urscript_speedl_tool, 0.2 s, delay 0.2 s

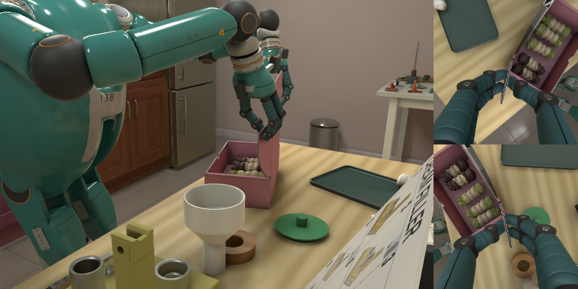R 100 211 780, 27 92 29, 73 0 -69, 0, tips 0 -7 145, 12 6 146, -12 10 147. L 171 211 1079, 12 92 -38, -96 0 -29, 0, tips 0 8 145, 12 -5 146, -12 -8 147. Base. Camera 403, 0 30 95, 100 0 0

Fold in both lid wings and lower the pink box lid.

speedl(in_tool([0.003, -0.025, 0.001, -0.22, 0.01, 0.67]), a=5) # right
rq_move(255) # right
set_thumb([0.000, 0.000, 0.000]) # right
set_index([0.000, 0.000, 0.000]) # right
set_middle([0.000, 0.000, 0.000]) # right
speedl(in_tool([0.003, 0.024, 0.001, 0.25, 0.01, -0.63]), a=5) # left
rq_move(255) # left
set_thumb([0.000, 0.000, 0.000]) # left
set_index([0.000, 0.000, 0.000]) # left
set_middle([0.000, 0.000, 0.000]) # left
set_base([0.000, 0.000, 0.00])
